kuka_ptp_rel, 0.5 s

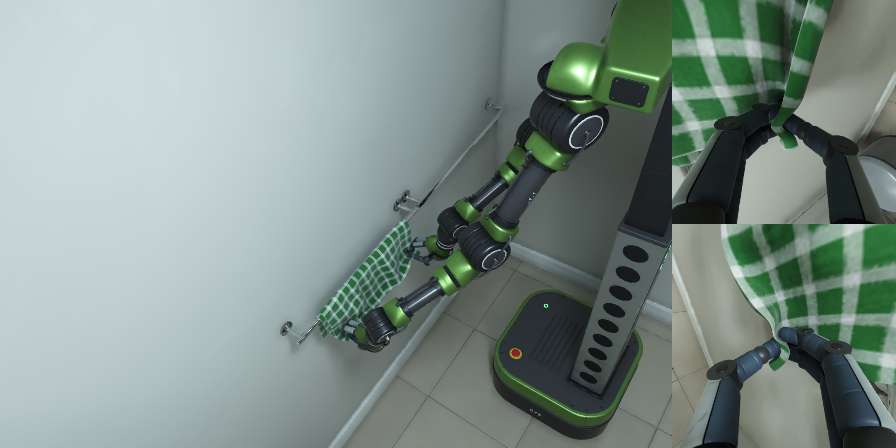R joints -60 40 21 -7 -45 60, 483 302 877, 78 18 -59, 61 -7 79, 0, tips 0 -9 143, 12 3 144, -12 3 145. L joints 60 25 46 16 -63 -66, 481 661 877, 83 1 -55, -55 0 -83, 0, tips 0 7 142, 12 -5 145, -12 -6 145. Torso joints 792. Camera -223 1170 2309, 52 -43 -74, -76 -62 -18

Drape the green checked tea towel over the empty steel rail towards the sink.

R: GRIP(85.0)
R: SET_thumb({thumb_x 0.0, thumb_y -59.0, thumb_z 9.6})
R: SET_index({index_x 0.0, index_y 56.8, index_z 8.9})
R: SET_middle({middle_x 0.0, middle_y 57.1, middle_z 8.9})
L: GRIP(82.0)
L: SET_thumb({thumb_x 0.0, thumb_y 57.9, thumb_z 11.6})
L: SET_index({index_x 0.0, index_y -56.0, index_z 8.2})
L: SET_middle({middle_x 0.0, middle_y -54.5, middle_z 9.0})
